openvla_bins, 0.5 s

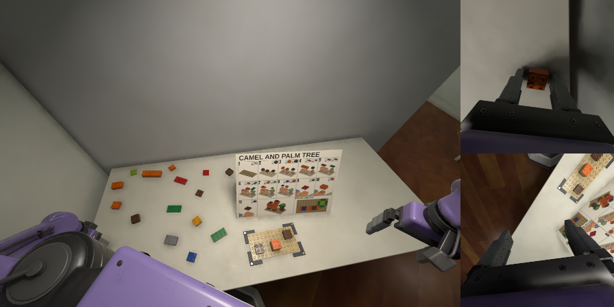R 394 208 418, 0 65 76, -81 -45 38, 94. L -523 355 697, 0 65 76, -98 -16 13, 48. Base. Camera 1539, 0 -65 -76

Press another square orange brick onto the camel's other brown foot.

128 128 128 128 128 128 255 129 127 127 128 129 129 57 128 128 128
